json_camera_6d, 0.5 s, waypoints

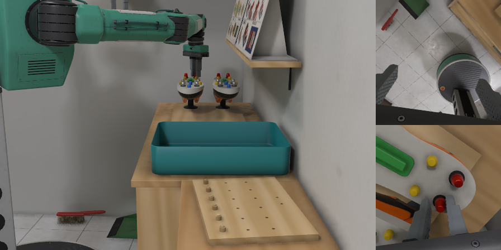R 33 -213 1940, 1 97 24, -66 -18 73, 21. L -299 -518 2033, 0 97 24, 55 20 -81, 110. Base. Camera 431, 0 -97 -24
{"right": {"position": [0.033, -0.213, 1.940], "rotation": [-0.751, 0.165, -0.640, -0.661, -0.179, 0.729], "gripper": 0.021}, "left": {"position": [-0.299, -0.518, 2.033], "rotation": [0.836, -0.133, 0.532, 0.548, 0.202, -0.812], "gripper": 0.110}, "base": [0.000, 0.000, 0.000]}

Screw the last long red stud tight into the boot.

{"right": {"position": [0.033, -0.213, 1.940], "rotation": [-0.875, 0.121, -0.469, -0.485, -0.211, 0.849], "gripper": 0.000}, "left": {"position": [-0.299, -0.518, 2.033], "rotation": [0.836, -0.134, 0.532, 0.548, 0.203, -0.811], "gripper": 0.110}, "base": [0.000, 0.000, 0.000]}
